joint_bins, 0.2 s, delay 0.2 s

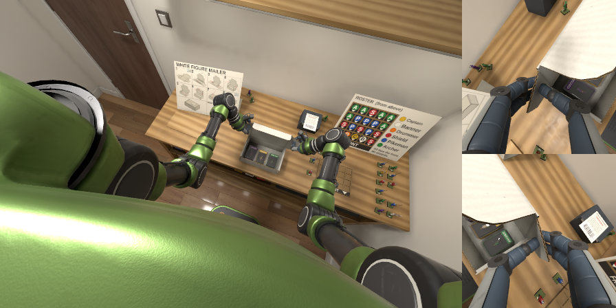R joints 3 13 80 36 -103 16, 598 -135 182, 49 35 -80, 82 -49 28, 0, tips 0 -7 144, 12 7 145, -12 9 146. L joints 2 13 80 36 -103 17, 600 127 183, 49 -36 -80, -82 -49 -29, 0, tips 0 7 144, 12 -6 146, -12 -8 146. Torso joints 838. Base. Head 22 67. Camera 90 22 999, 36 15 -92, 37 -93 0

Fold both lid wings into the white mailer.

120 116 142 130 156 172 0 128 128 128 128 129 129 128 127 128 119 117 141 129 155 173 0 128 128 128 128 128 128 128 129 127 128 128 128 128 128 128
